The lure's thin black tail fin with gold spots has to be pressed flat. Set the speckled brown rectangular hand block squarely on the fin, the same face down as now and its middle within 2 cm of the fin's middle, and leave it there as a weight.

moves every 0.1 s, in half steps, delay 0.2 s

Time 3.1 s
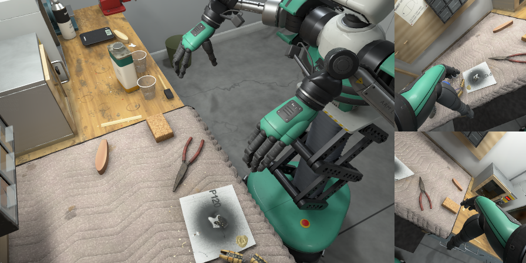C548 R495640437501600501410501456096t515488623i521606624m504606625r487607622l472604602e518626526 L536630349500600500590500543096t515512623i521394624m504394625r487393622l472396602e623625322

hold
R488506495 L509500495
R469514487 L522500490
R447528479 L539500481
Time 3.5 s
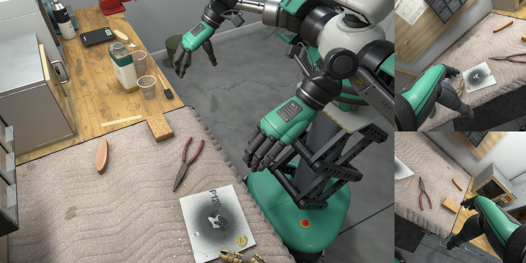C548 R495640437501600501410501456096t515488623i521606624m504606625r487607622l472604602e518626526 L536630349500600500590500543096t515512623i521394624m504394625r487393622l472396602e623625322

R434538473 L552500476
R426548470 L560498472
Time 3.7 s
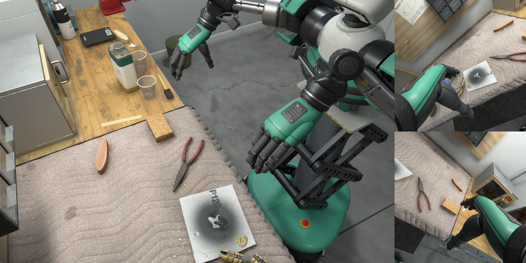C548 R491642435501600501410501456096t515488623i521606624m504606625r487607622l472604602e518627525 L539630348500600500590500543096t515512623i521394624m504394625r487393622l472396602e625625321

R424552470499498502500 L562498473
R424560470 L563498472
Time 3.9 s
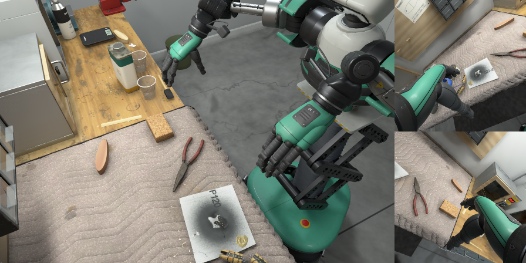C548 R484646432501600501410501456096t515488623i521606624m504606625r487607622l472604602e516629523 L544630345499600500590501543096t515512623i521394624m504394625r487393622l472396602e631625321

R428564471 L561498471
R434570473e494522476 L561498471
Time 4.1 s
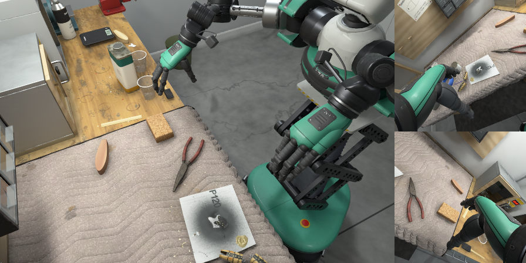C548 R477651429501600501411501455096t515488623i521606624m504606625r487607622l472604602e515631519 L551630342499600500590501543096t515512623i521394624m504394625r487393622l472396602e639625321

R438576477e495520478 L560500472
R450574482 L555500475
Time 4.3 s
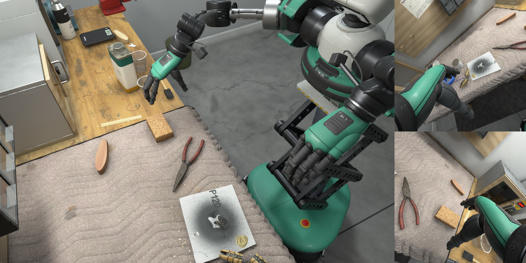C548 R470658426501600501411502455096t515488623i521606624m504606625r487607622l472604602e514633516 L557630339499600500590501543096t515512623i521394624m504394625r487393622l472396602e647624323

R466570487 L545500480
R481556492497500503500 L531500484
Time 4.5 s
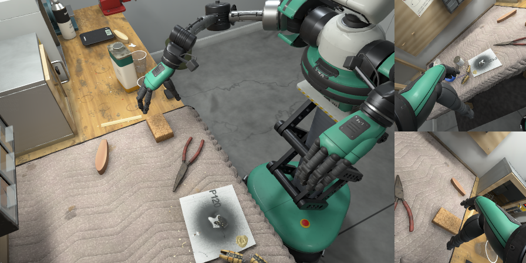C548 R464666424501600501411501455096t515488623i521606624m504606625r487607622l472604602e514635514 L563630336499600500590501543096t515512623i521394624m504394625r487393622l472396602e655624325

R490544497 L522498490
R496524499 L512498495
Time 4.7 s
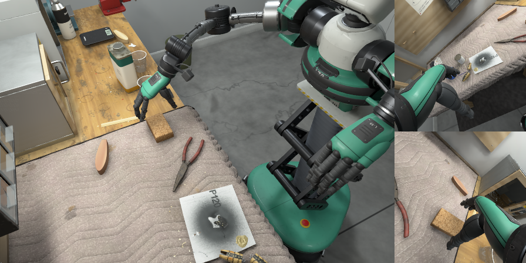C548 R461673423501600501411501455096t515488623i521606624m504606625r487607622l472604602e514638512 L567630335499600500590501543096t515512623i521394624m504394625r487393622l472396602e662623327

R500510500
hold
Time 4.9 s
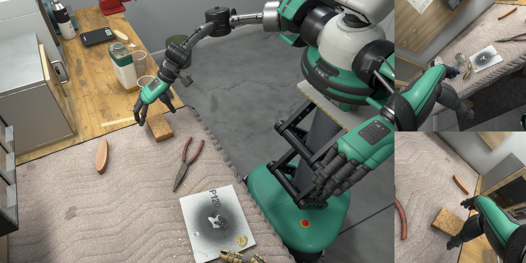C548 R460677422500600500411500455096t515488623i521606624m504606625r487607622l472604602e514640512 L569630334500600500590500543096t515512623i521394624m504394625r487393622l472396602e665623329

hold
R500502500
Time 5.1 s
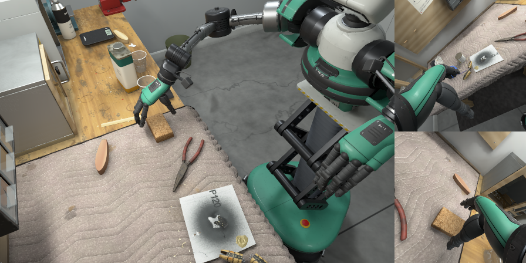C548 R460677422500600500411500455096t515488623i521606624m504606625r487607622l472604602e514640512 L569630334500600500590500543096t515512623i521394624m504394625r487393622l472396602e666622329

R500512500t500506501i500494501m500494500r500494500l500496502
R500524500t500511501i500489501m500488500r500488500l500491504
R500536500t500511501i500488501m500488500r500488500
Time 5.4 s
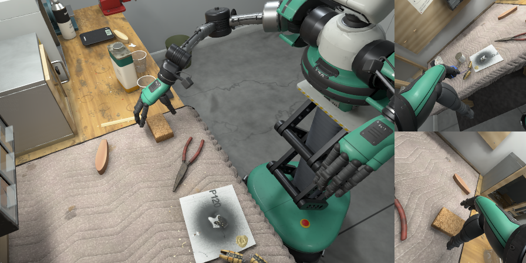C548 R460677422500600500411500455096t515488623i521606624m504606625r487607622l472604602e514640512 L569630333500600500590500543096t515512623i521394624m504394625r487393622l472396602e666622329

R500542500t500512500i500488500m500488500r500488500
R500540500t500512500i500488500m500488500r500488500l501495503
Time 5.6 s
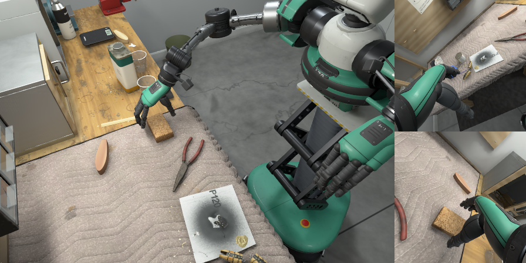C548 R460680422500600500411500455092t515493624i521599625m504601625r488601622l472600604e514641512 L569630333500600500590500543096t515512623i521394624m504394625r487393622l472396602e666622329

R500532500502500501500t500512500i500489500m500488500r500488500l501490503
R500522500t500502500i500501500m500497500r500494500
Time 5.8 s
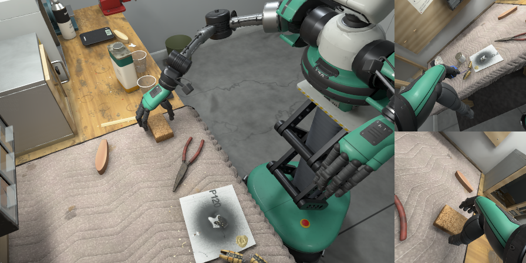C548 R460684422500600500411500455078t515500624i521592626m504593625r488593622l472596606e515643512 L569630333500600500590500543096t515512623i521394624m504394625r487393622l472396602e666622329

R500516500t500508500i500497500m500499500r500495500l500491501
Rt501518499i500493500m500498500
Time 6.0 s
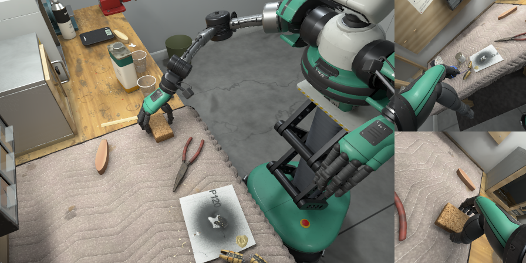C548 R460687422500600500411500455062t515508624i521584626m504585625r488585622l473592608e515644512 L569630334500600500590500543096t515512623i521394624m504394625r487393622l472396602e666622329

Rt501528496i500486499m500494499
Ri500487499r500496500l500499500
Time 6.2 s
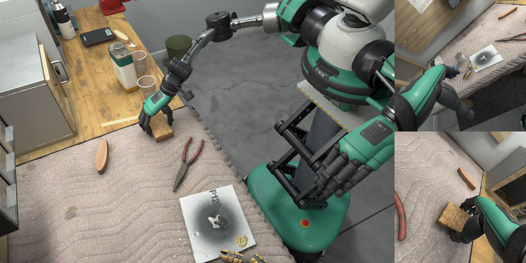C548 R460689422500600500411500455062t515508624i521586626m504585625r488583622l473585609e515645512 L569630334500600500590500543096t515512623i521394624m504394625r487393622l472396602e666622329

Rt501526495i500485498m500492498l500497500
Rm500492499
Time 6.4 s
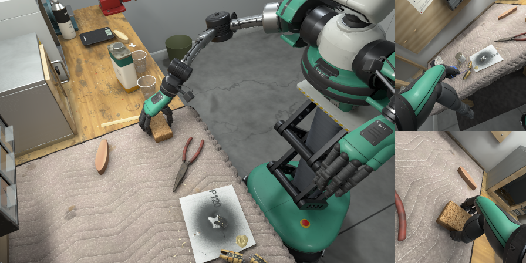C548 R460689422500600500411500455057t515512625i521584626m504584625r487583622l473583609e515645512 L569630334500600500590500543096t515512623i521394624m504394625r487393622l472396602e666622329

hold
Rt500526495m500493499r501495499l500497500
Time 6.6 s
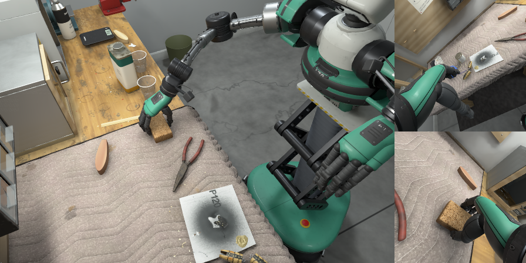C548 R460689422500600500411500455057t516512624i521583625m504584625r487583622l472582609e515645512 L569630334500600500590500543096t515512623i521394624m504394625r487393622l472396602e666622329

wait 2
R500484500
R503464497
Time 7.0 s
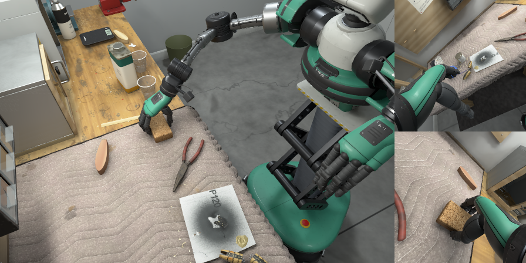C548 R460689422500600500411500455057t516511624i521583625m504583625r488582621l472581609e515645512 L569630334500600500590500543096t515512623i521394624m504394625r487393622l472396602e666622329

R506440490500498500500t500527495r500496500l501499500e492474494
R515430476500494500500e489470483
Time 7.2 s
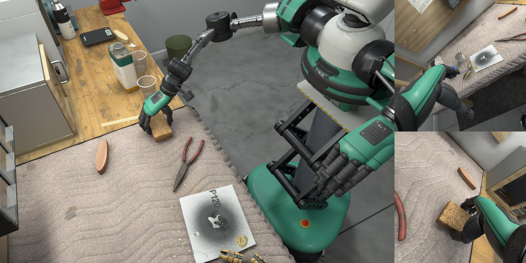C548 R460688422500600500411500455057t516511624i521583625m504583625r488582621l472581609e515645512 L569630334500600500590500543096t515512623i521394624m504394625r487393622l472396602e666622329

R527428452500490500500e486472467
R539440428500488500500e486480449
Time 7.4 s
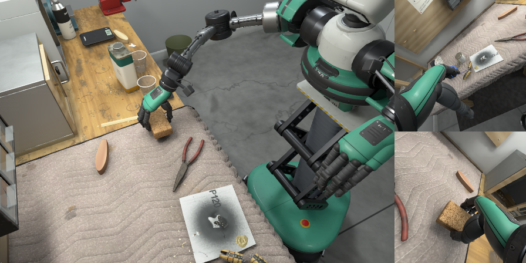C548 R461681421500600500411500454057t516511624i521583625m504583625r488582621l473581609e514643512 L569630334500600500590500543096t515512623i521394624m504394625r487393622l472396602e666623329

R548456412501486498500e487486434
R551470405500486497500e491490427
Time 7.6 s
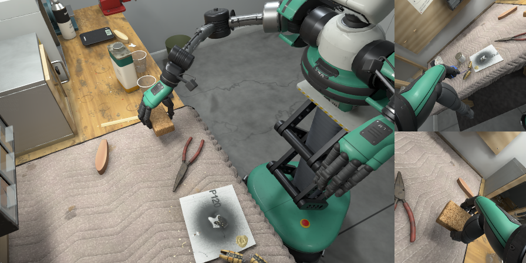C548 R464674415500600500413500451057t516511624i521583625m504583625r487582621l473581609e513640509 L569630334500600500590500543096t515512623i521394624m504394625r487393622l472396602e666623329

R554484402498486499500e493492424
R555490400499486502500t499527495
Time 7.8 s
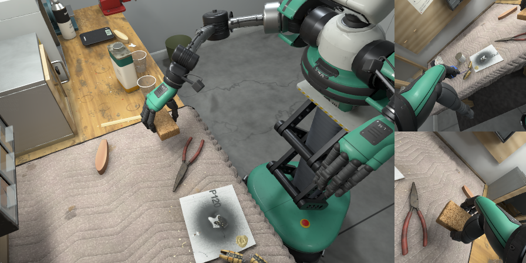C548 R469671406500600501416500447057t516511624i521583625m504583625r487582621l473581609e512638502 L569630333500600500590500543096t515512623i521394624m504394625r487393622l472396602e666623329

R555496400499486502500
R555498400500486500500
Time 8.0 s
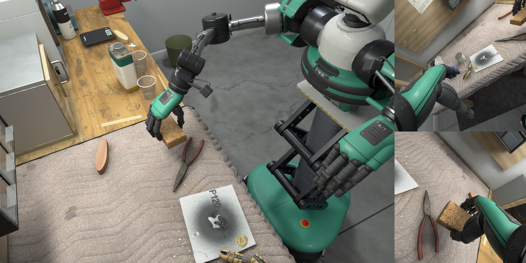C548 R474669396501600500418500443057t516511624i521583625m504583625r487582621l473581609e511637495 L569630333500600500590500543096t515512623i521394624m504394625r487393622l472396602e666622329

R554504402500486500500
R554508402500486500500e517494418
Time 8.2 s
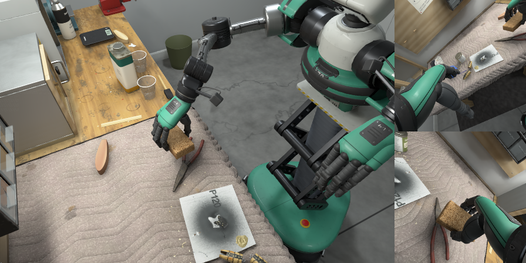C548 R480669386500600500421500439057t516511624i521583625m504583625r487582621l473581609e512637487 L569630334500600500590500543096t515512623i521394624m504394625r487393622l472396602e666623329

R554512402497486500500e521494419
R553512403497488500500
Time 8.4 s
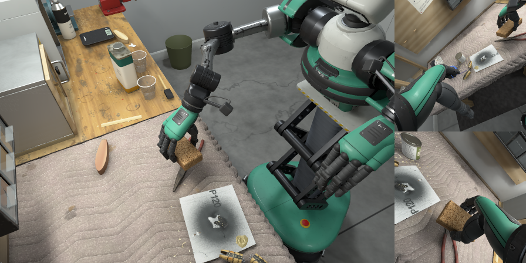C548 R486669376500600501424501435057t516511624i521583625m504583625r487582621l473581609e513637478 L569630333500600500590500543096t515512623i521394624m504394625r487393622l472396602e666623329

R546516414499488502500
R539518428499488502500
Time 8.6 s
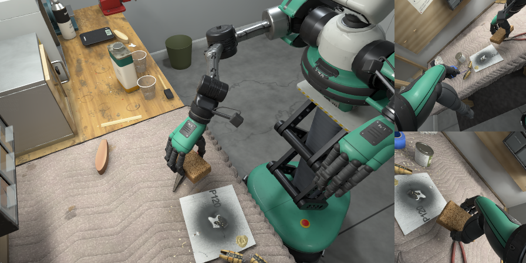C548 R491671366501600500428501431057t516511624i521583625m504583625r487582621l473581609e515636470 L569630333500600500590500543096t515512623i521394624m504394625r487393622l472396602e666623329

R529516446499490502500
R521512463498494499500t498527495m501494499l500498501
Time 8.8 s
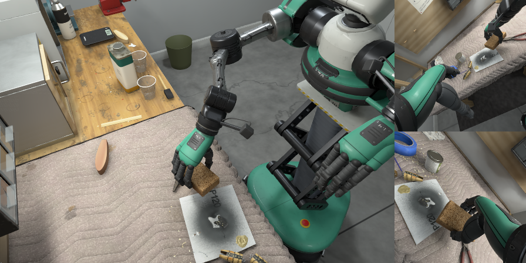C548 R496673358500600501430501428057t516511624i521583625m504583625r487582621l473581609e519636462 L569630333500600500590500543096t515512623i521394624m504394625r487393622l472396602e666623329

R510506482
R504502495
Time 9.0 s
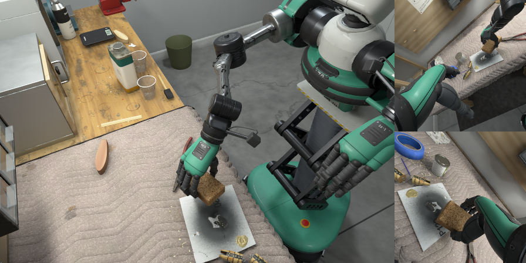C548 R499674353500600500433500426057t516511624i521583625m504583625r487582621l473581609e521637457 L569630333500600500590500543096t515512623i521394624m504394625r487393622l472396602e666623329

R499500502499500502500
Rl500499500
